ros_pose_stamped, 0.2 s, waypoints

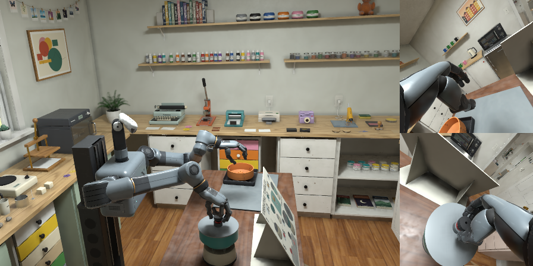R 549 -291 192, -1 0 -100, 98 -19 -1, 39, tips 17 19 124, 26 75 125, 6 75 124, -13 40 66. L 618 184 245, 44 10 -89, -87 -20 -45, 44, tips 16 -17 123, 26 -77 125, 6 -77 125, -15 -77 121. Base. Camera 688 -1488 943, -15 94 -31, 99 15 -5
right_pose: {position: {x: 0.5493, y: -0.2915, z: 0.1918}, orientation: {x: -0.770, y: -0.638, z: 0.003, w: 0.003}}
right_gripper: {position: 0.0393}
right_thumb: {thumb_x: 0.0171, thumb_y: 0.0189, thumb_z: 0.1237}
right_index: {index_x: 0.0261, index_y: 0.0747, index_z: 0.1250}
right_middle: {middle_x: 0.0056, middle_y: 0.0748, middle_z: 0.1243}
right_ring: {ring_x: -0.0131, ring_y: 0.0400, ring_z: 0.0660}
left_pose: {position: {x: 0.6178, y: 0.1838, z: 0.2445}, orientation: {x: -0.761, y: 0.607, z: -0.145, w: 0.179}}
left_gripper: {position: 0.0436}
left_thumb: {thumb_x: 0.0163, thumb_y: -0.0171, thumb_z: 0.1234}
left_index: {index_x: 0.0263, index_y: -0.0771, index_z: 0.1246}
left_middle: {middle_x: 0.0056, middle_y: -0.0774, middle_z: 0.1247}
left_ring: {ring_x: -0.0153, ring_y: -0.0774, ring_z: 0.1211}
base: {forward: 0.0000, left: 0.0000, turn_left: 0.000}

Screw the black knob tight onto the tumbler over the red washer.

right_pose: {position: {x: 0.5517, y: -0.2915, z: 0.1918}, orientation: {x: -0.616, y: -0.788, z: -0.003, w: 0.005}}
right_thumb: {thumb_x: 0.0167, thumb_y: 0.0182, thumb_z: 0.1238}
right_index: {index_x: 0.0256, index_y: 0.0749, index_z: 0.1250}
right_middle: {middle_x: 0.0056, middle_y: 0.0753, middle_z: 0.1243}
right_ring: {ring_x: -0.0132, ring_y: 0.0402, ring_z: 0.0664}
left_pose: {position: {x: 0.6181, y: 0.1841, z: 0.2443}, orientation: {x: -0.761, y: 0.607, z: -0.145, w: 0.179}}
left_gripper: {position: 0.0439}
left_thumb: {thumb_x: 0.0164, thumb_y: -0.0171, thumb_z: 0.1235}
left_index: {index_x: 0.0267, index_y: -0.0769, index_z: 0.1252}
left_ring: {ring_x: -0.0154, ring_y: -0.0772, ring_z: 0.1211}
